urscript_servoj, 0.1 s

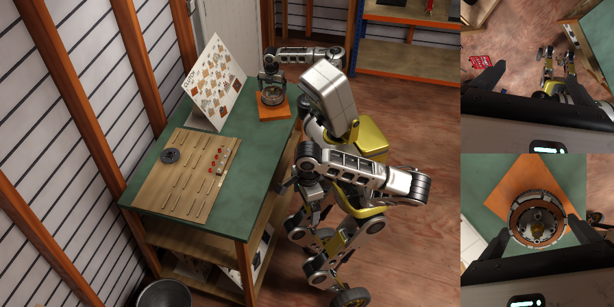R joints 85 139 -92 106 93 -85 99, 69 -602 101, -1 1 -100, -75 66 1, 107. L joints 7 143 28 94 -30 109 -154, 283 287 466, 0 0 -100, 0 -100 0, 110. Torso joints 366. Base. Camera 595 954 1527, -12 -65 -75, -95 28 -10
servoj([1.4783, 2.4230, -1.5974, 1.8566, 1.6175, -1.4794, 1.7245]) # right
rq_move(8) # right
servoj([0.1139, 2.4888, 0.4943, 1.6369, -0.5320, 1.9109, -2.6846]) # left
rq_move(0) # left
set_torso([0.366])
set_base([0.000, 0.000, 0.0000])

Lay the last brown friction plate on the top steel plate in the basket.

servoj([1.4802, 2.4233, -1.6073, 1.8578, 1.6131, -1.4705, 1.7250]) # right
rq_move(10) # right
set_base([0.000, 0.000, -0.0002])
